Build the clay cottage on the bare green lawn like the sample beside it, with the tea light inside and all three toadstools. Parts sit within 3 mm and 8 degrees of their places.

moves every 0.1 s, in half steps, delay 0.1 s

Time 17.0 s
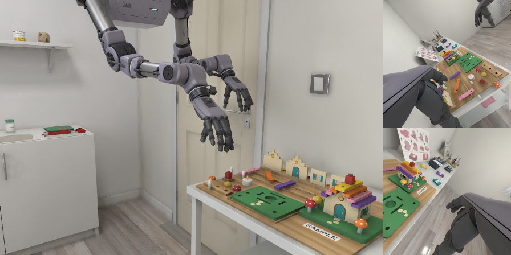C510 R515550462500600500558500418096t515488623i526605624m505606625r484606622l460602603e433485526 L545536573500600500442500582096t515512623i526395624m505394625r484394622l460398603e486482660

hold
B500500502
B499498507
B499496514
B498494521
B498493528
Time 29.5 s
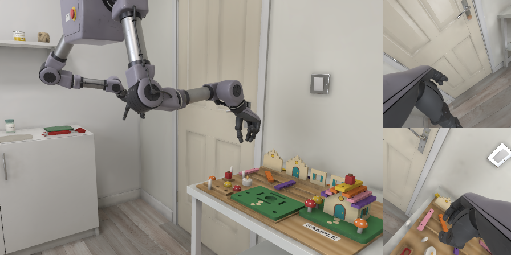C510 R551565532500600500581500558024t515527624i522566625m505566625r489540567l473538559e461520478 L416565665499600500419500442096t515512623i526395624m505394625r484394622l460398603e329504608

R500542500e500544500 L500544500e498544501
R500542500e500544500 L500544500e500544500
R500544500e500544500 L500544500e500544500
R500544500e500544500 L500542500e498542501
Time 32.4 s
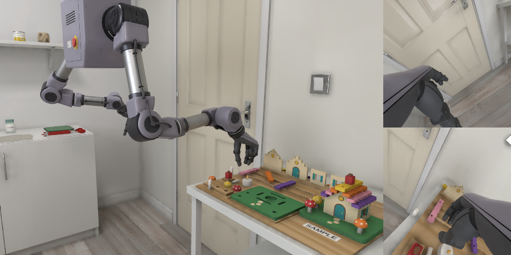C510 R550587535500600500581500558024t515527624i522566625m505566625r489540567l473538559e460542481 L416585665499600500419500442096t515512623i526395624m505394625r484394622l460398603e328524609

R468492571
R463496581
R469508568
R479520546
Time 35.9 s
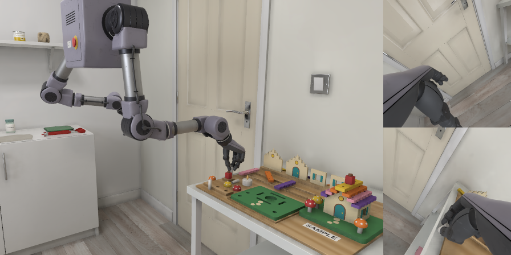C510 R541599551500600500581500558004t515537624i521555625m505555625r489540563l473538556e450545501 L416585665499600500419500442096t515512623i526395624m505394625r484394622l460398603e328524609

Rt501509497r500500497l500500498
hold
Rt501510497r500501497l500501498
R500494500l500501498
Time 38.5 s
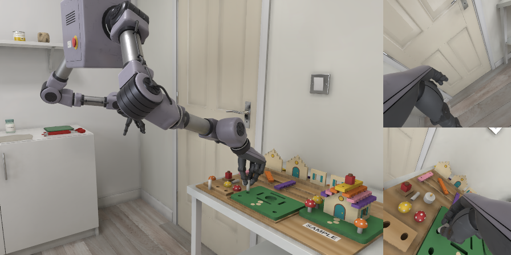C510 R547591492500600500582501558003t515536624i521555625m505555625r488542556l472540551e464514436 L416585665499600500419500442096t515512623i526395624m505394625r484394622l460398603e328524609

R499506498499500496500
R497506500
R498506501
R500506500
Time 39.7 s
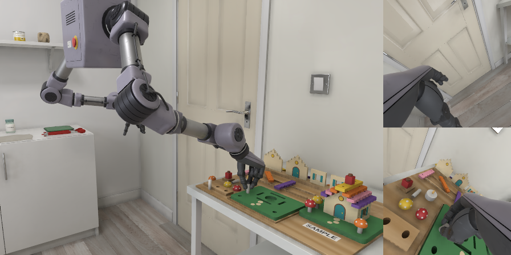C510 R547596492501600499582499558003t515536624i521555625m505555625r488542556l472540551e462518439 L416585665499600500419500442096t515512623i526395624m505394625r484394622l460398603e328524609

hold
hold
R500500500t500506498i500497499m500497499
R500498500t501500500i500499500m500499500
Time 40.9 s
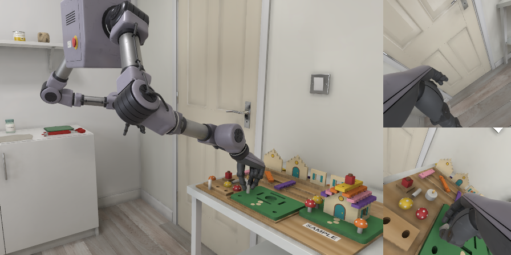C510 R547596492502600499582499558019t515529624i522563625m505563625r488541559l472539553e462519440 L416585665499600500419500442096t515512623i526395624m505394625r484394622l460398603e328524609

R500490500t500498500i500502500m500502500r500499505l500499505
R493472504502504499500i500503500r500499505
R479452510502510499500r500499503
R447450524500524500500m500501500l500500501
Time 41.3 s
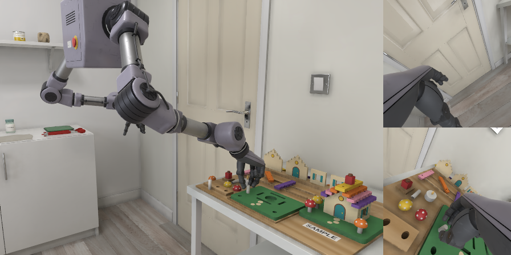C510 R546592493502600500583498556023t515527624i522566625m505566625r489540565l473538559e461515436 L416585665499600500419500442096t515512623i526395624m505394625r484394622l460398603e328524609

R414460541500540503500
R390474556501552502500
R384482558501556502500
R399496551501548502500
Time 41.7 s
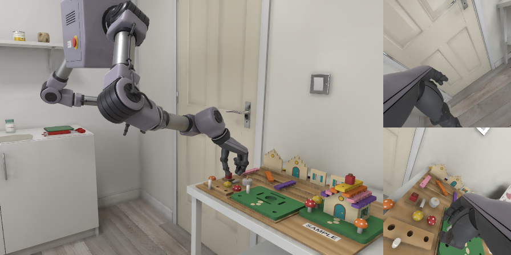C510 R529584501502600500595499530024t515527624i522567625m505566625r489540566l473538559e438525445 L416585665499600500419500442096t515512623i526395624m505394625r484394622l460398603e328524609

R426514539501534502500
R457522523501520502500
R479520510
R496512501
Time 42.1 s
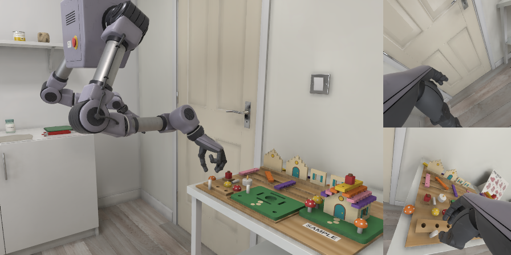C510 R515586508501600500600499509024t515527624i522567625m505566625r489540566l473538560e421532462 L416585666499600501419500442096t515512623i526395624m505394625r484394622l460398603e328524609

hold
hold
hold
hold
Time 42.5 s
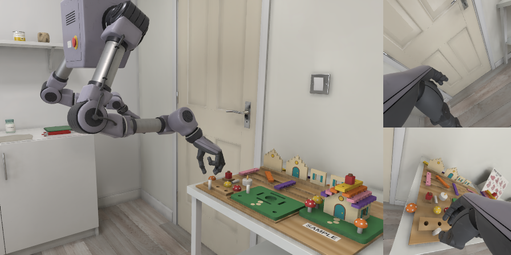C510 R515587508500600500600499509024t515527624i522567625m505566625r489540566l473538560e421532462 L416585665499600500419500442096t515512623i526395624m505394625r484394622l460398603e328524609

R502508499
R503518500
R501530502
R500536500
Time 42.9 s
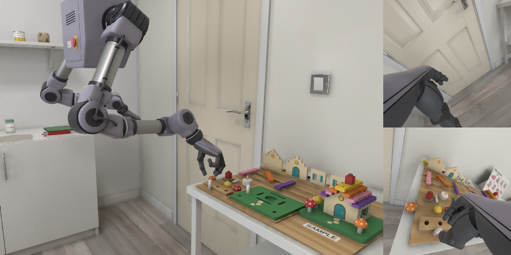C510 R515591508500600500600500509024t515527624i522567625m505566625r489540566l473538560e421533463 L416585665499600500419500442096t515512623i526395624m505394625r484394622l460398603e328524609

R500532500
R500526500 L500500500
R500516500
R499510498
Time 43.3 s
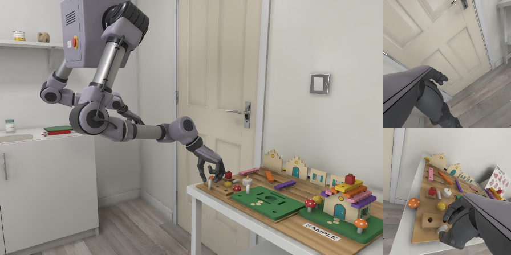C510 R515596508500600500600500509024t515527624i522567625m505566625r489540566l473538560e421533465 L416585665499600500419500442096t515512623i526395624m505394625r484394622l460398603e328524609

hold
R500500500
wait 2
Rt500503500i500497500m500496500
Rt500504500i500495500m500495500
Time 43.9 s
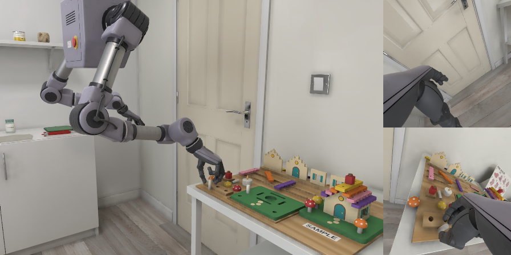C510 R515597508500600500600500509024t515527624i522566625m505566625r489540566l473538560e421533465 L416585665499600500419500442096t515512623i526395624m505394625r484394622l460398603e328524609

Rt500504500i500495500m500495500
Rt500503500i500495500m500495500
Rt500503500i500495500m500495500
Rt500503500i499495500m500495500
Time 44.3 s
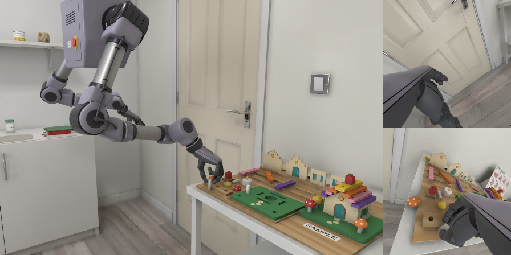C510 R515597508500600500600500509012t515532624i522559625m505558625r489540566l473538560e421533465 L416585665499600500419500442096t515512623i526395624m505394625r484394622l460398603e328524609

Rt500503500i499494500m500495500
Rt500504501i499494500m500495500
Rt501500500i500497500m500499500
Rt501506498i500498498m500498498r500500499l500500499
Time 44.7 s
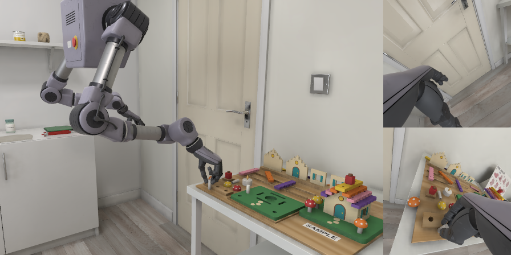C510 R515596508501600500600499509006t515533625i521555626m505554626r489540566l473538560e421533465 L416585665499600500419500442096t515512623i526395624m505394625r484394622l460398603e328524609

Rt501512496i500496498m500496497r500500497l500500497
Rt501510497
Rt500510497i500494498m500495498r500500497l500500497
Rt500509497r500500497l500500498
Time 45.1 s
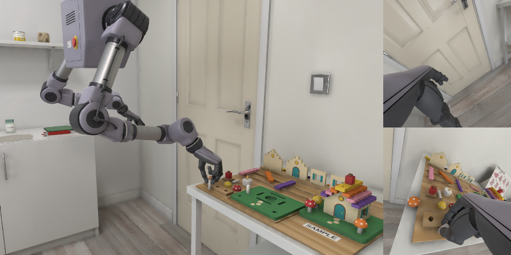C510 R515597508500600500600500509004t515535624i521555626m505554625r489540563l473538556e421533465 L416585665499600500419500442096t515512623i526395624m505394625r484394622l460398603e328524609

Rl500500498
Rt501510497r500500497l500500498
hold
R500498500r500501497l500501498
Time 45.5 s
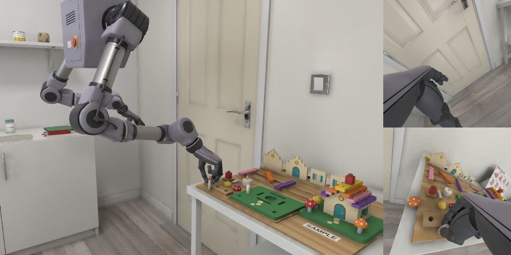C510 R515597508500600500600500509004t515535624i521554625m505554625r489540559l473538554e421533465 L416585665499600500419500442096t515512623i526395624m505394625r484394622l460398603e328524609

R500492500t501511497m500494498l500501498
R506480495r500501498
R517464486498504501500t501511496m500494497r500501499l500501499
R537456466498512501500t501512496i499494498r500501499
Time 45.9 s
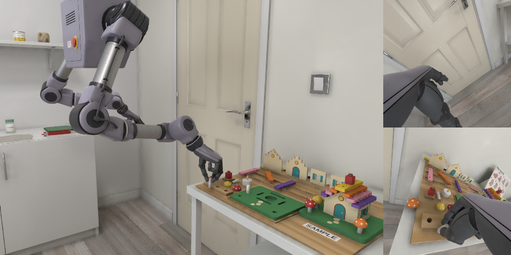C510 R517593506500600500600500508004t515535624i521554625m505554626r488542557l473539552e423533462 L416585666499600500419500442096t515512623i526395624m505394625r484394622l460398603e328524609

R563462441500520500500r500502499l500501499
R581474426499524498500l500501499
R592484417499528498500
R580498430500526500500t501513496i499493497m500493497
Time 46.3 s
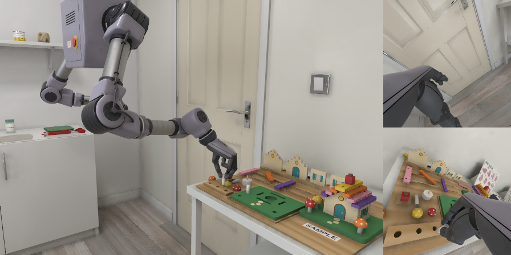C510 R532587493500600500600500492004t515536624i521554625m505554625r488543556l472540551e442526446 L416585665499600500419500442096t515512623i526395624m505394625r484394622l460398603e328524609

R554518449500518500500
R529526473
R511522488
R503512497
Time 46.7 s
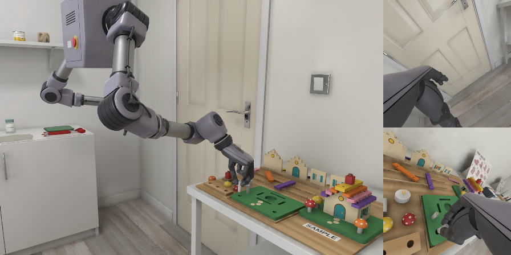C510 R540591486500600500599500484003t515536624i521554625m505554625r488543556l472540551e450524443 L416585665499600500419500442096t515512623i526395624m505394625r484394622l460398603e328524609

R500506500
hold
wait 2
R500500500500502500500
hold
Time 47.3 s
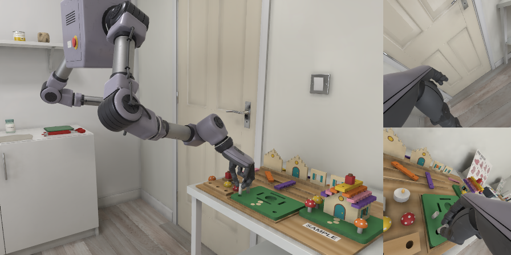C510 R540591485500600500599500484003t515536624i521554625m505554625r488543556l472540551e449525444 L416585665499600500419500442096t515512623i526395624m505394625r484394622l460398603e328524609

hold
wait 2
R498500501499500498500
R497502500497500497500
R496504501496500498500
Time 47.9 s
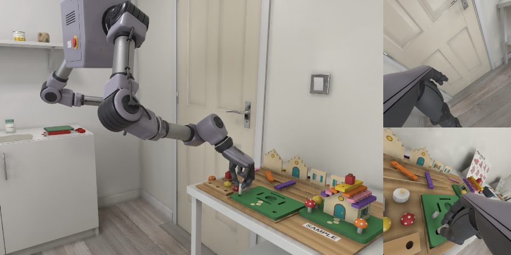C510 R540591486501600500599499483003t515536624i521554625m505554625r488543556l472540551e449525444 L416585665499600500419500442096t515512623i526395624m505394625r484394622l460398603e328524609

R496504501496500498500
R498504501
R500504500499500498500
R500506500
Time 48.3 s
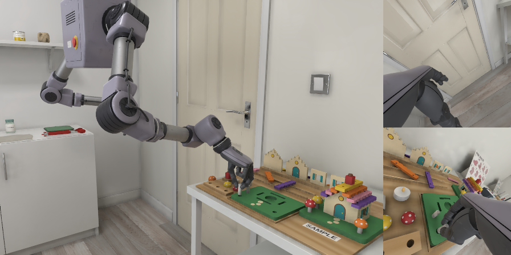C510 R539592486502600497599497483003t515536624i521554625m505554625r488543556l472540551e447527446 L416585665499600500419500442096t515512623i526395624m505394625r484394622l460398603e328524609

hold
R500506500
R500506500
R500508500
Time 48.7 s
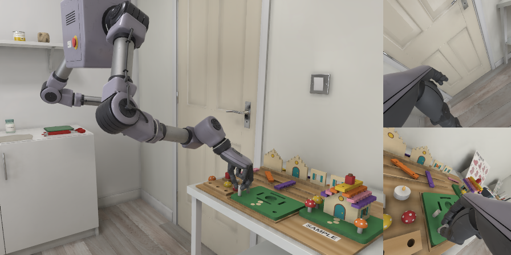C510 R539593486503600497598497483003t515536624i521554625m505554625r488543556l472540551e447527447 L416585665499600500419500442096t515512623i526395624m505394625r484394622l460398603e328524609

R500510500
R500512500
R501508502
R500504500
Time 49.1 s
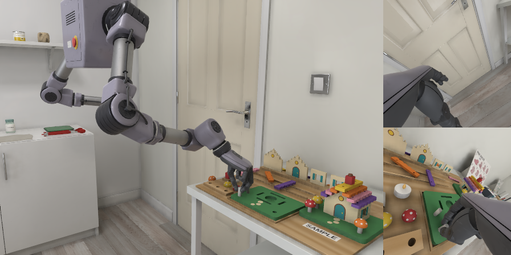C510 R539595486503600497598497483003t515536624i521554625m505554625r488543556l472540551e446528448 L416585665499600500419500442096t515512623i526395624m505394625r484394622l460398603e328524609

hold
hold
hold
Rt500507498i500497499m500497498
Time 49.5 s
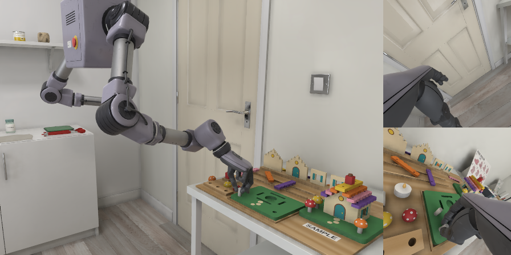C510 R539596486503600497598497483003t515536624i521554625m505554625r488543556l472540551e446528449 L416585665499600500419500442096t515512623i526395624m505394625r484394622l460398603e328524609

R500498500t501500500i500499500m500499500
Rt500499500i500501500m500501500
hold
Rt500500499i500501500m500501500
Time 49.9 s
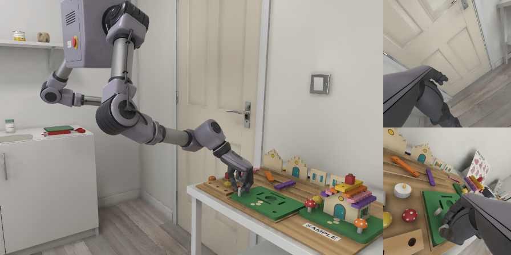C510 R539595486503600497598497483007t515534624i521555625m505555626r488543556l472540551e446528448 L416585665499600500419500442096t515512623i526395624m505394625r484394622l460398603e328524609

Rt500499500i500501500m500501500
Rt500495500i501505500m500506500
Rt500492500i501511499m500512499r500498504l500499504
Rt500494500i501509500m500509500r500497506l501497505
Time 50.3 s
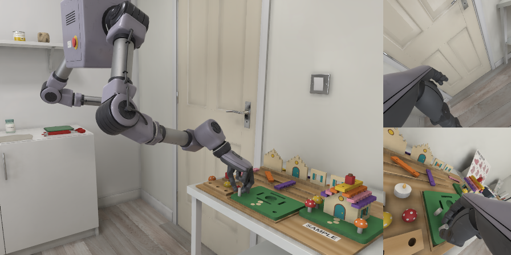C510 R539595486503600497598497483013t515531624i521559625m505559626r488543556l472540551e446528448 L416585665499600500419500442096t515512623i526395624m505394625r484394622l460398603e328524609

Rt500498500i500505500m500504500r500497507l501498506
Rm500501500r500499506l500499505
R500496500t500497500i500504500m500504500r500500504
R500490500t500493500i501507500m500507500
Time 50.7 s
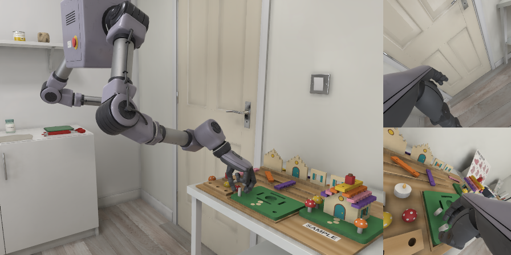C510 R539595486503600497598497483026t515526624i522567625m505567625r489540565l473538559e446528448 L416585665499600500419500442096t515512623i526395624m505394625r484394622l460398603e328524609

R501472510t500493500i501508500m500508500r500500501l500500501
R502454524t500495500
R505458556501500502500
R507478591503500503500
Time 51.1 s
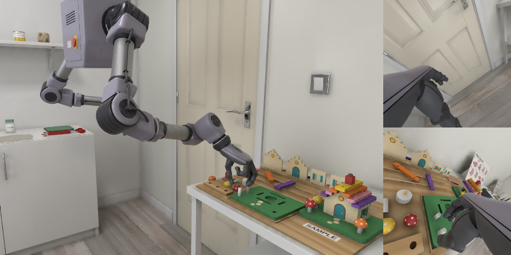C510 R540588491502600497598497483040t515519624i523575625m505575625r489540566l473538559e447529450 L416585665499600500419500442096t515512623i526395624m505394625r484394622l460398603e328524609

R506508597505500503500
R504528576
R503530537501498502500
R500522513
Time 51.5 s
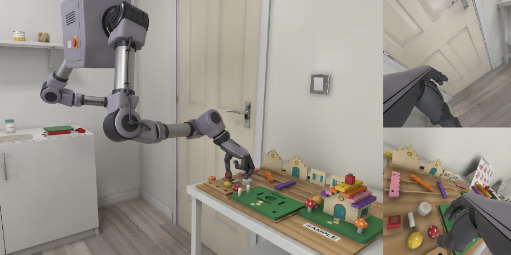C510 R540592506501600500599499483041t515519624i523575625m505575625r489540566l473538559e445539469 L416585666499600501419500442096t515512623i526395624m505394625r484394622l460398603e328524609

R500510503
hold
hold
hold
R502510499
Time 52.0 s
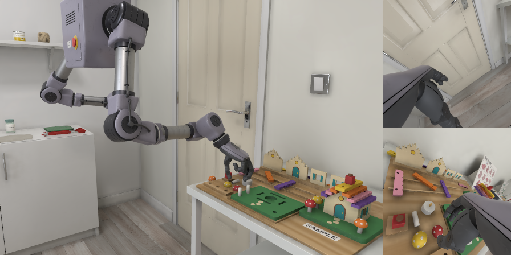C510 R540593507500600500599500484041t515519624i523575625m505575625r489540566l473538559e445540470 L416585665499600500419500442096t515512623i526395624m505394625r484394622l460398603e328524609

R502520499
R500530500
R499536498500502500500
R499534498
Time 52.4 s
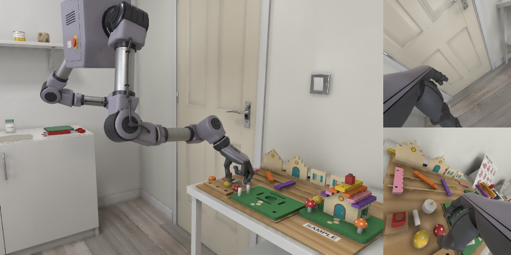C510 R541596507500600500599500484041t515519624i523575625m505575625r489540566l473538559e445540471 L416585665499600500419500442096t515512623i526395624m505394625r484394622l460398603e328524609

R500524500
R500516500
R500510500
R500506500
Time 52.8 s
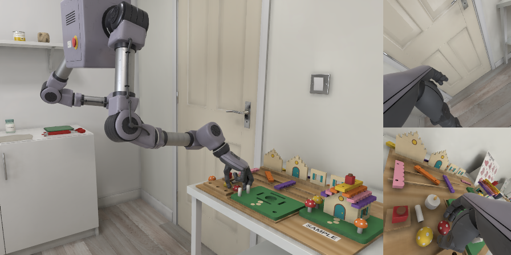C510 R540602506500600500599500483041t515519624i523575625m505575625r489540566l473538559e444541473 L416585665499600500419500442096t515512623i526395624m505394625r484394622l460398603e328524609

hold
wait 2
Rt500504500i500497500m500497500
R500502500t500507500i499494500m500493500
Rt500511500i499491500m500490500
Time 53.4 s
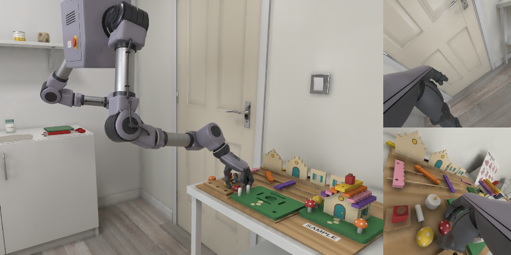C510 R541602507500600500599500483039t515519624i523573625m505574625r489540566l473538559e444541473 L416585665499600500419500442096t515512623i526395624m505394625r484394622l460398603e328524609

Rt501512500i499490500m500489500
Rt501512500i500495500m500495500
Rt501508499i500496500m500496500
Ri500499499m500498499
